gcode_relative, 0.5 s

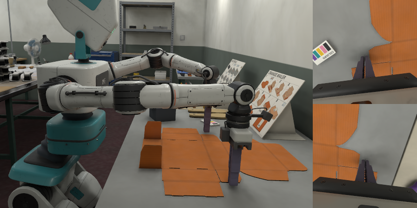R 608 -337 21, 0 -2 -100, 5 -100 2, 3. L 585 149 22, 0 2 -100, 5 -100 -2, 4. Base. Camera 418 -1122 421, -5 97 -22, 100 6 2

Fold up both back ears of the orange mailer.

T1 G91 G1 X-0.9 Y12.0 Z-11.2 A-0.6 B0.1 C0.1 S6.6
T2 G91 G1 X0.3 Y-9.8 Z-10.0 A0.0 B0.0 C0.0 S7.2
